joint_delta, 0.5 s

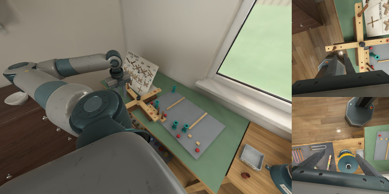R joints 112 48 -95 96 -74 99 -131, 603 -303 391, 0 0 -100, 0 100 0, 128. L joints 98 126 -98 138 85 -92 -71, 183 571 195, 0 1 -100, 99 14 0, 26. Torso joints 723. Base. Head 62 45. Camera 90 72 690, 33 62 -71, 88 -47 0

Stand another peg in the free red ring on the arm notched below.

R500501500502500500501500 L503263426495478560733500 B500500500
